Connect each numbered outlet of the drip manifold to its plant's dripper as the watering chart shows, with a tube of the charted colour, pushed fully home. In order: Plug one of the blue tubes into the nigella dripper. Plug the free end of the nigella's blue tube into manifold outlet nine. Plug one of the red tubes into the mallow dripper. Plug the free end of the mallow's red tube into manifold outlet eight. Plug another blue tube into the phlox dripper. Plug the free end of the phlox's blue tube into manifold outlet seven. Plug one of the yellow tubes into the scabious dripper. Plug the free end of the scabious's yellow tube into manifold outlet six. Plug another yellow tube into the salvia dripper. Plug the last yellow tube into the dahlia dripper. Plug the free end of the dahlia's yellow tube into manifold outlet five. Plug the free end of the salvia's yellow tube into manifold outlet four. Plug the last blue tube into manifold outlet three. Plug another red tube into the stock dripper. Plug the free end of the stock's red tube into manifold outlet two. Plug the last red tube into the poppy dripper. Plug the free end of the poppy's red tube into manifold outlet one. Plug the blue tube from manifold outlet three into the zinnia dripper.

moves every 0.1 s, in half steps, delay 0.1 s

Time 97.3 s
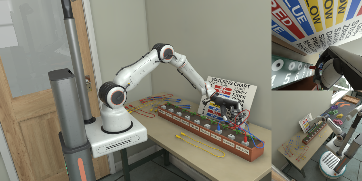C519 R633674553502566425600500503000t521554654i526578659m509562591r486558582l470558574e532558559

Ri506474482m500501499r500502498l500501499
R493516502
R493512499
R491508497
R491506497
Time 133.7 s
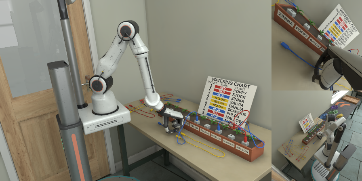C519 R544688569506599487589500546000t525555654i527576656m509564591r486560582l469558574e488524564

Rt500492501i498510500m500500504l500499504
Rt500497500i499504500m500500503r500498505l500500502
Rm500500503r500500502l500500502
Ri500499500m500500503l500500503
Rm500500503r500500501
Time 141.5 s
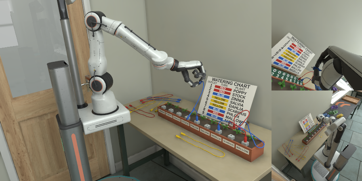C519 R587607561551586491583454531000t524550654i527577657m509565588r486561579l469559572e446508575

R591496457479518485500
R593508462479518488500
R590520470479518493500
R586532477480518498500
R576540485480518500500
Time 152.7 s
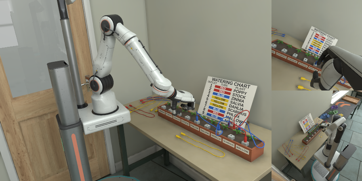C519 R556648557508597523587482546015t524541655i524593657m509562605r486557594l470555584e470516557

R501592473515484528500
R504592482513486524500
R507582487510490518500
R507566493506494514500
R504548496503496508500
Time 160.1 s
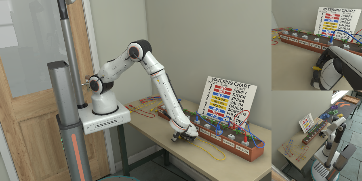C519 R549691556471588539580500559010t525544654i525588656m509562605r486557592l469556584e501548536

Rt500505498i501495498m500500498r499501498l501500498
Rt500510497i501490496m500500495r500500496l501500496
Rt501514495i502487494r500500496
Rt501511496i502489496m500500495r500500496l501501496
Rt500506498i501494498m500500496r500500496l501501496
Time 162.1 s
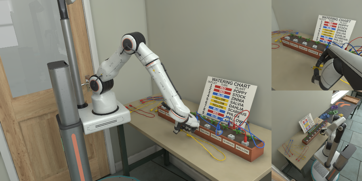C519 R551673552476590536578496562000t525552654i526580655m509565588r486561578l468560571e492536540

R512390459493486479500t502515493i503487493
R513392457491484478500t502516492i503485492
R518394450491484478500
R520400444490484476500t502518491i502483491
R524406440490484476500
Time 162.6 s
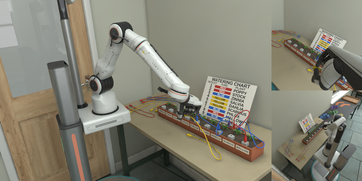C519 R555647541491596526569488571000t525553654i527580656m509564589r486561579l469559572e479524546

R529412436488484475500
R533416429490484473500
R534420424490484473500
R537424422488484472500
R537428422487484473500
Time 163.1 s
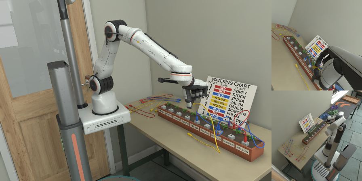C519 R565620520514598514552480583000t525553654i529580657m509564589r486561579l469559572e474522545

R538430423487484473500
R544432420487482471500
R550436423487480468500
R561454434485480466500
R579488459484476462500
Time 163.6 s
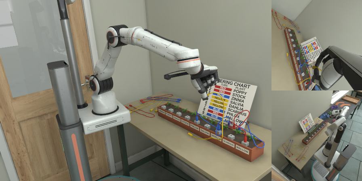C519 R577601498538592507532480593000t525553654i529580657m509564589r486561579l469559572e478528535

R589528491485472461500
R585558521488474466500
R573578540490478470500
R559590551490478473500
R548594554493480476500
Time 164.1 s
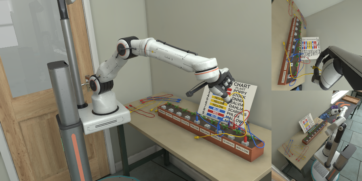C519 R598606495561579509506485599000t525553654i529580657m509564589r486561579l469559572e490542528

R540600553494480477500
R533604549493482479500t504517491i501482489
R525610549493482482500
R516604544494484483500
R510596535495488485500
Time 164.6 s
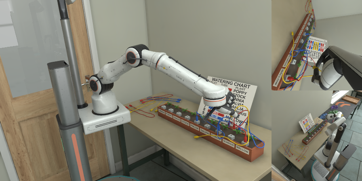C519 R612635510574565517483494598000t526553655i526579656m509564589r486561579l469559572e499554528

R506586528497490489500t503518490i503484491
R502568524496492493500
R500546517497496494500t501518490
R499522510
hold
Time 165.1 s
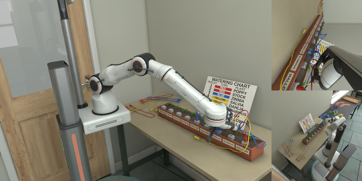C519 R615656517579558522474499596000t526552655i526579656m509564589r486561579l469559572e504564527

Rt501514493i502487493m500501499l500501500
R499500501t501509496i502492496m500501498r500501499
R499500501m500500499
Rt501509496
Rm500500501r499500500l501499500
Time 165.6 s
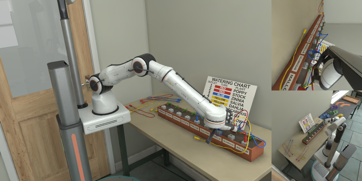C519 R615657518579557522474500596000t525552655i526579656m509565588r486562578l468560571e505564527

hold
hold
hold
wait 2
R499508501
R499518501t501508496i501493497l501500501
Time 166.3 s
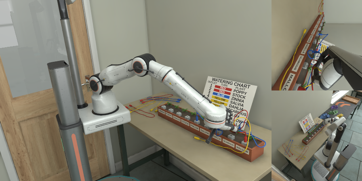C519 R615657518579558522474500597000t525552655i527579656m509565589r485562579l468559571e505564527

R500522500
R500518500i500493497
R499516501
R499512501
R500506503
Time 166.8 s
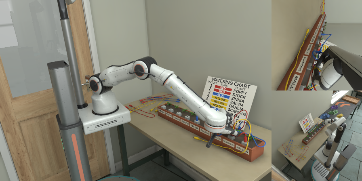C519 R615663518579557522474499596000t524552655i526579657m509565589r485562579l469560572e506568526

R501506504t501509496i502491496
R497506503t501511495i502490495
R492506500t502512494i502489494
R487508499t502513493i502487493
R487508499t503515493i503486492
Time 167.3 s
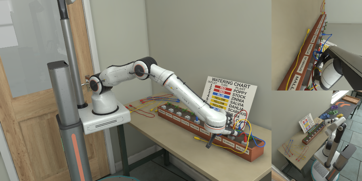C519 R615663518579557522474500597000t523552655i526580657m509565589r485562579l469560572e506568526

hold
R493506502
hold
hold
R492506500t505517491i503483490m500499501r500499501
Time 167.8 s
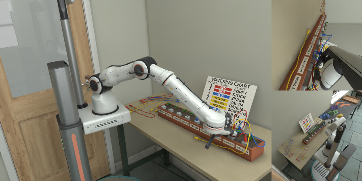C519 R614664517579557522474500597000t522553655i526580657m509565589r485562579l469560572e506568526

Rt506525486i505476484
R490506502t507528484i506474482
Ri506473482
R493506502r500501499
R493508502t507528483
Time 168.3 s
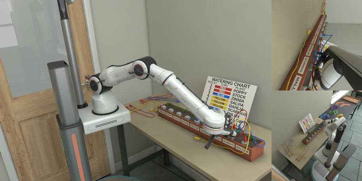C519 R614664517579557521474500597000t522553655i526580658m509564589r485561580l469559572e505568526

R492512500
R493516499
R493516499
R491516497
R490516499
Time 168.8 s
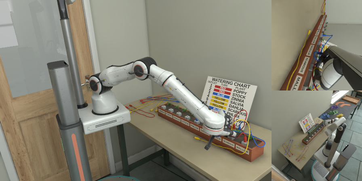C519 R613665517579557522474500597000t521554655i525581658m509564589r486562579l469559572e506568526

R492510500t507528484i506471480m500501499
R490510502
R492512503
hold
R493512502499498501500
R493508502
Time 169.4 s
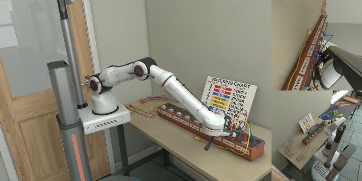C519 R613665517579557522474500597000t521554655i526581659m509565589r486562579l469559572e505569525

R493504502
hold
R493504502
hold
hold
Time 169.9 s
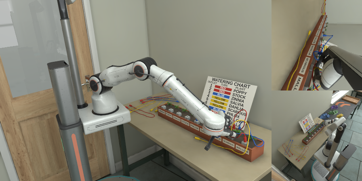C519 R613665517579557522473500596000t522554655i526581659m509565589r486562579l469559572e505569525

R494502500i506471480m500499501
R496500501t505520489i504478486m500498505r500499502l501499502
Rt504504496i501494494m500497510r500497508l502497507
Rt503494499i500504497m499501511r500495510l502495508
Rt503493500i499506498m499500511r500497510l501498508
Rt502493501i499506500r500499507l500500505
Rt502494501i499505501m500499504r500500503l500501504
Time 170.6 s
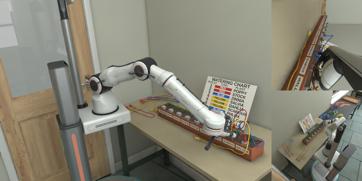C519 R613665517579558522473500596001t524550654i526583656m509563602r486557590l470555581e506569525

Rt502494501i499505501r500500501l500500502
hold
R494498500t501495500i499505500
R484492496t500491500i498509500
R472488492i499506500
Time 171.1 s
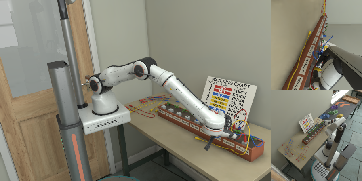C519 R613665517579558522473500596011t525543655i525589656m509562605r486557593l470555585e505568525

R464486491i500501500
R463488492i500497500
R463486489
R463482492503502503500t500502500
R460456498513516513500t500503500
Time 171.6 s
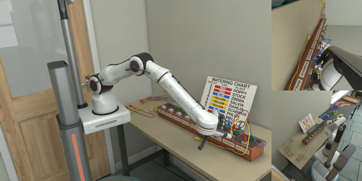C519 R604662514579557522473500596020t524536655i524593656m509562605r486557593l470555585e501561524

R456430505523532525500t500504500
R456430511529540531500
R461450515530540532500
R464466520530540532500
R465476525532542531500
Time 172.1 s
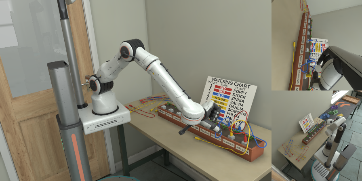C519 R593649515570570513505477597016t525540655i524593656m509562605r486557593l470555585e491544529

R464486529532542531500
R465494530532540531500t499497500i499504500
R467500535530542532500t498491502i498509502
R468506536530542532500t495487511i497514512
R471510536529540531500t497487517i498510517
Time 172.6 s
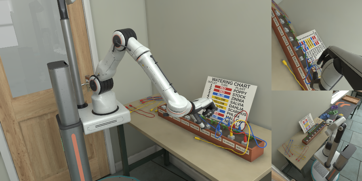C519 R583647523551585512551459575022t524536655i524597657m509562605r486557593l470555585e483531536

R472514534529542531500t499491515
R475518534529542531500t501495508i500504506
R477520536530542532500t501496503
R479522536530542532500t500499501
R482524536529542531500t500499500
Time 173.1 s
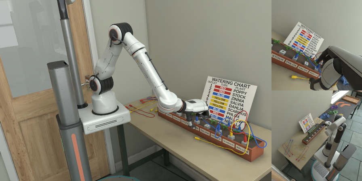C519 R575652533531593522586463534044t522521674i521611675m509562605r486557593l470555585e479525544

R484530537529542531500t500501499
R488532536527542529500
R489536537527544529500
R489538540527542529500t499500500
R488540541525538529500
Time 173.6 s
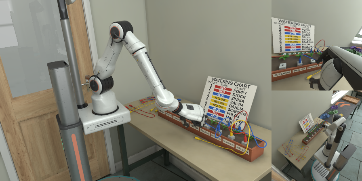C519 R571661543517590540598487488044t521522674i521612675m509562605r486557593l470555585e480523549

R489540540520532525500
R491538538517526520500
R492534534512520514500
R495522523506512508500
R499506510
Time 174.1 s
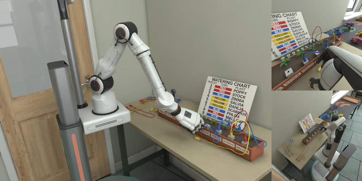C519 R568672555512583554590514460044t521521674i521612675m509562605r486557593l470555585e486525552

R499498501500500500500
hold
hold
hold
R501514499
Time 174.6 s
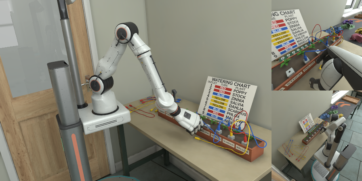C519 R568673556512583555589515458044t520521674i521612675m509562605r486557593l470555585e486526553

R503528497
R504536496
R504532496
R500530497
R499522499
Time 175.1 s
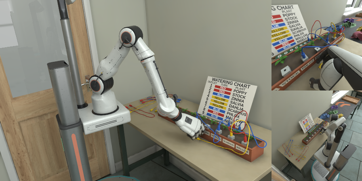C519 R569681555511583555590515459044t520521674i521612675m509562605r486557593l470555585e492531550

R494512497
R490504493
R480500481
R471498469
R467498462
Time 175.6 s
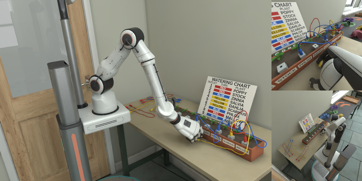C519 R566684552511583554590515458044t520521674i521612675m509562605r486557593l470555585e493533547

R465500464
R467500465
R467498465
R467498465
R470496468
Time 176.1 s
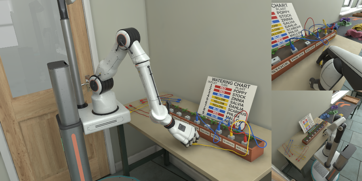C519 R557683542512583554590515458044t520521674i521612675m509562605r486557593l470555585e488532541

R481486482
R496472499
R504466507
R504470507
R501480504
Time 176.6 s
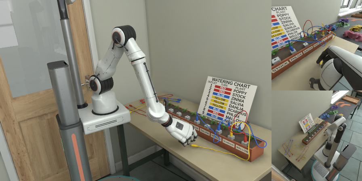C519 R554678539512583554589515458044t520521674i521612675m509562605r486557593l470555585e483529541

R500492503
hold
hold
hold
R513486490500486497500t501502497i500494490
R528476480498470493500t502507490i502489481
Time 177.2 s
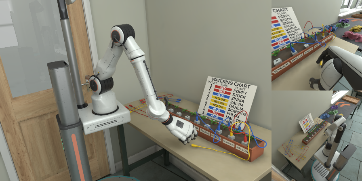C519 R555676539511583554590515458044t520521674i521612675m509562605r486557593l470555585e482527542

R532474475497458492500t502510482i502490484
R527480478500450492500t502510485i502491492
R524482481500446492500t502510491i501496498
R522486485500442492500t501508498i501495500
R522490488500442492500t499498502i500497499m500500499l501500499
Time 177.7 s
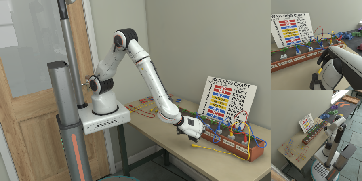C519 R561671533495584554600508497022t524535655i524596656m509562605r486557593l470555585e486534536

R522496488498442493500t499505499i501489496m500500496r500501497l501501497
R522500491498442493500t500497499i500499500m500500501r500500501l501500500
R521504493500444494500t501503499m500500502r500500501l500500501
R521510495500444494500t501507497i500496499m500501500r500501500l500499500
R523516497500444494500t501503500i500501501m500501500r500500501l500500501
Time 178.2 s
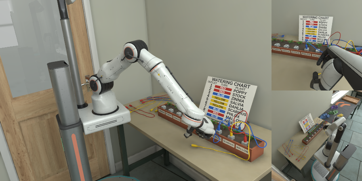C519 R566670530474586545589503546016t524538655i525591655m509561604r486557593l470556584e497549530

R523522500500450494500m500500501r500500501
R520526500499456496500t500497501l500500501
R520528500499464496500
R520526500499474496500
R511516500500486497500
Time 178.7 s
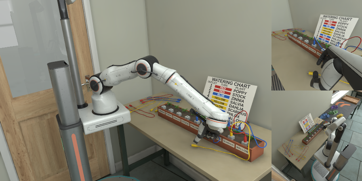C519 R572677528460588526555500583015t525541654i525593657m509562606r486557594l470555585e509570530

R504506501499494499500
hold
R499498501
hold
hold
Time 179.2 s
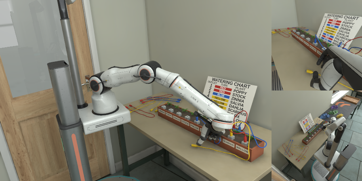C519 R573679527459588523549500587015t524541654i525593657m509562606r486557594l469555585e511575531

hold
R486514506504506504500
R473530513506510508500
R468538516507510510500
R471532513506510508500
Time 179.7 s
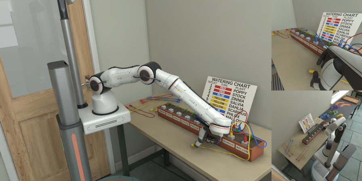C519 R571683529457586527552500585015t524541654i525593657m509562606r486557594l469555585e511576530

R480528509
R492524503
R497520500
R497514500
R499504501
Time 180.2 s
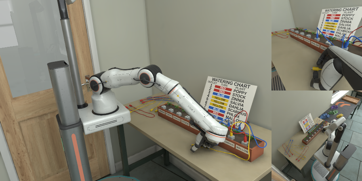C519 R567691531455584531556499583015t525541654i525592656m509562606r486557594l470555585e511579528

R499504501
Rt499500501
Rt499507501i500496501
Rt499506501
Ri500495500
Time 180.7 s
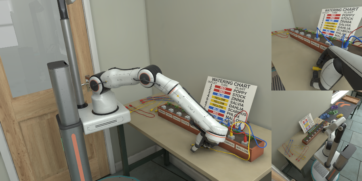C519 R567691531456584531556499583011t525543655i525590656m509562606r486557594l470555585e511580528

Rt499502500i500495500
Ri500495500
Rt498502500i500495500
Rt498503500i500496500
Rt498504500i500496500
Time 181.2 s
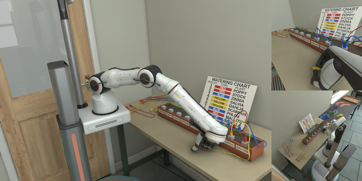C519 R567691530456584530556500583004t526547654i525583656m509561605r486557594l470555585e511580528

Ri501496500
Rt499504500i501496500
Rt499502499i500498499
Rt500508497i501493496m500500496r500500496l501501497
Rt500513494i502488493m500499495l501501496
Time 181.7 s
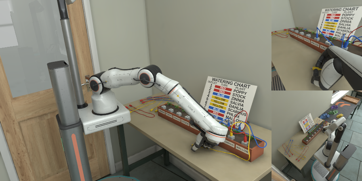C519 R567691530456584530556500583000t526549654i526580656m509561605r486557594l470555585e511580528

Rt500515494i502486493m500500495r500500496
Rm500500495r500500496l501501496
Rm500500495r500500496
Rm500500496r500501496l501501497
Rt500515493m500500496r500501496l500501497
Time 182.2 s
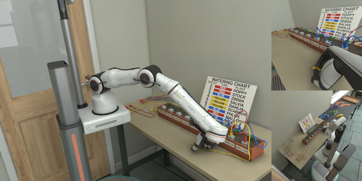C519 R567691530456584530556500583000t526550654i526578655m509561596r486557587l470557578e511580528

Rm500500496r500501496l500501497
R497498503t501518492i503485492m500500496r499501496l500501497
R497490503m500501497r499501497l500501497
R497478503t501519491i503484491m500502498r499501497
R499464501t501515493i503487493m500502498r500502498l500501498
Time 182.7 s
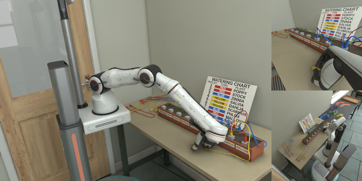C519 R567690531455584531556500583000t526551655i526578656m509562591r486559581l469559574e511579528

R499442499499504496500t500511495i500490496m500501497r500502498l500501498
R500414494496508487500t500509496i497492496m500501498
R500388492494512480500t501510496i500491496r499502499
R498382493493514476500t501512494i501489494m500500501l500499500
R498384493491516475500t502515493i502486493
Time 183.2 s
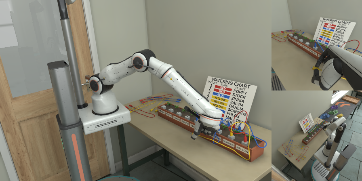C519 R568672530465589530560497580000t524551655i527578656m509564588r486561579l469560571e505560531

R503382491491516472500t502516492i502485492
R507382493490518470500t502518491i503483491
R513382493488520469500t503519490i504483489
R521384493488520466500t502519490
R528388491488520466500
